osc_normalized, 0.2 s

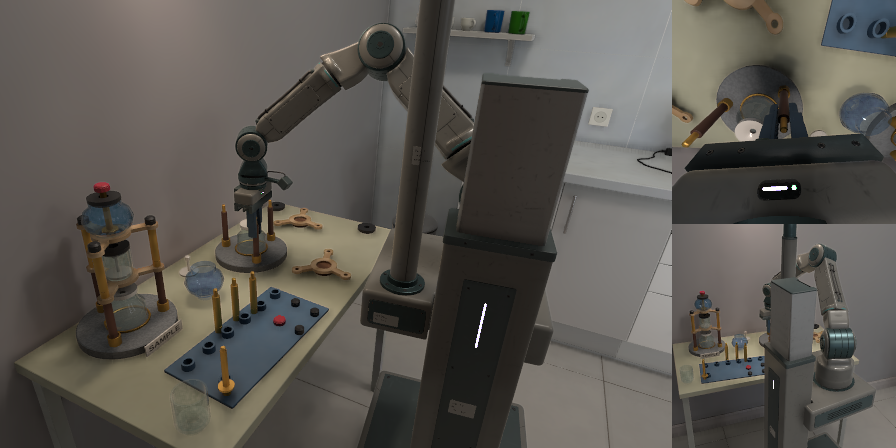R 60 543 108, 0 1 -100, -100 0 0, 14. Base. Camera -848 70 622, 86 25 -44, 30 -95 4

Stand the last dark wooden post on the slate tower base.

[-0.001, 0.000, -0.037, 0.000, 0.000, 0.000, 1.00, 0.000, 0.000, 0.000]
